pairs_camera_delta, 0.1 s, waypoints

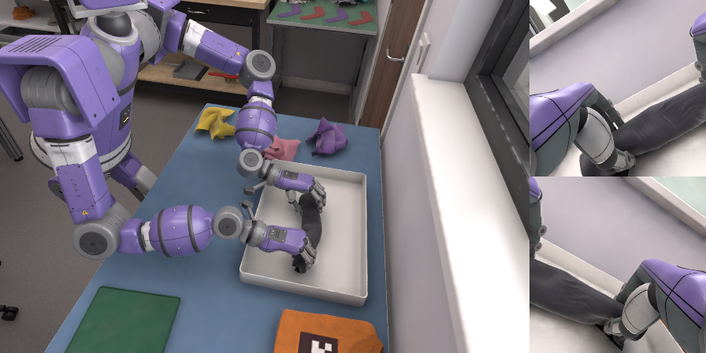R 108 200 842, 54 65 54, 81 -22 -54, 13, tips 15 23 126, 20 52 126, 3 50 127, -13 48 123. L 137 91 950, 49 76 43, -84 28 46, 38, tips 16 -11 125, 21 -65 126, 4 -63 127, -12 -61 122. Base. Camera 762, 3 -72 -69

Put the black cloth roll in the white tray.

R: position x=-4 y=-1 z=+1 rotation rx=+0.0 ry=-1.1 rz=+1.1 grip=-13 thumb thumb_x=+1 thumb_y=+28 thumb_z=-8 index index_x=+0 index_y=-15 index_z=-6 middle middle_x=+2 middle_y=-8 middle_z=-4 ring ring_x=+0 ring_y=-1 ring_z=-1 | L: position x=-6 y=+0 z=+1 rotation rx=+0.6 ry=-1.3 rz=+1.4 grip=-14 thumb thumb_x=+1 thumb_y=-25 thumb_z=-4 index index_x=+0 index_y=+10 index_z=-3 middle middle_x=+0 middle_y=+9 middle_z=-3 ring ring_x=+0 ring_y=+2 ring_z=+0 | base forward=-1 left=+0 turn_left=+0.0
